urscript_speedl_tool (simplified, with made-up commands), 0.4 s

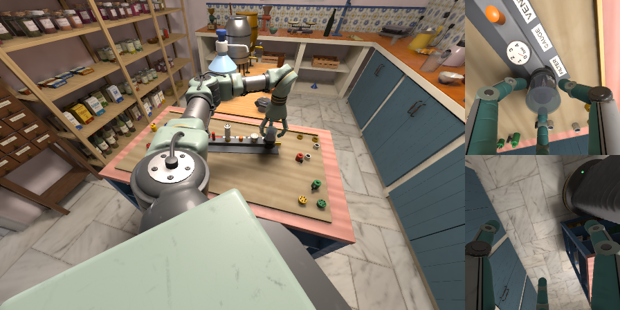R 509 304 -233, 0 100 0, -48 0 87, 142, tips 0 -82 147, 71 41 147, -71 41 147. L 180 465 564, 0 100 0, 9 0 100, 60, tips 0 38 146, 33 -19 146, -33 -19 146. Base. Head 61 48. Camera 571, 0 74 67, 100 0 0

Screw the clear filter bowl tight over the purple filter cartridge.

right: speedl(in_tool([0.000, 0.000, 0.000, 0.00, 0.00, 0.00]), a=5)
right: rq_move(0)
right: set_thumb([0.000, 0.000, 0.000])
right: set_index([0.000, 0.000, 0.000])
right: set_middle([0.000, 0.000, 0.000])
left: speedl(in_tool([0.001, 0.000, -0.001, -0.01, 0.01, -2.19]), a=5)
left: rq_move(155)
left: set_thumb([0.000, -0.008, 0.000])
left: set_index([-0.008, 0.003, 0.000])
left: set_middle([0.010, 0.004, 0.000])
set_base([0.000, 0.000, 0.000])
set_head([0.00, 0.00])
